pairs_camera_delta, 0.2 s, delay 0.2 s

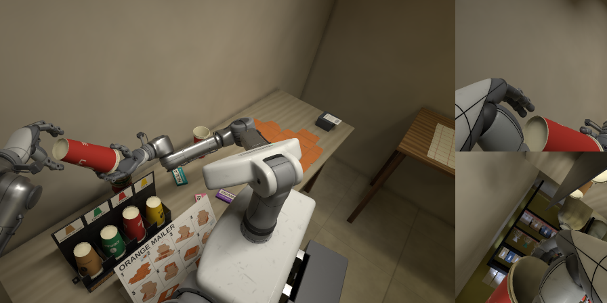R -405 24 911, -39 -20 -90, -50 87 2, 80, tips 11 3 134, 25 99 135, 7 100 136, -11 99 132. L -456 -7 740, 15 22 96, 29 92 -25, 81, tips 11 -2 134, 25 -99 136, 7 -99 135, -11 -44 71. Base. Camera 1164, 12 -72 -69

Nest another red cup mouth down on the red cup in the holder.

R: position x=+1 y=+0 z=+0 grip=-15 thumb thumb_x=-4 thumb_y=+7 thumb_z=+0 index index_x=+0 index_y=-3 index_z=+1 middle middle_x=+0 middle_y=-4 middle_z=+0 ring ring_x=+0 ring_y=+0 ring_z=+0 | L: position x=+10 y=+5 z=+26 rotation rx=+0.0 ry=-0.1 rz=+0.0 grip=-29 thumb thumb_x=+3 thumb_y=-15 thumb_z=+0 index index_x=+0 index_y=+14 index_z=+0 middle middle_x=+0 middle_y=+14 middle_z=+0 ring ring_x=+0 ring_y=+0 ring_z=+0 | base forward=+0 left=+0 turn_left=+0.0
